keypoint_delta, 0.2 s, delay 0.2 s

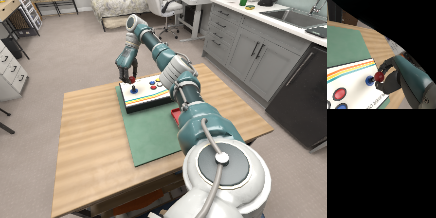R -152 416 573, 0 100 0, -52 -1 -85, 27, tips 15 24 124, 24 67 126, 6 66 125, -10 42 56, -22 42 51. Head -56 47. Camera 557, 0 74 68, 100 0 0

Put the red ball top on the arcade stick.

R502506505490500488510500512t501513497i499491498m500494498r500500500l500500500
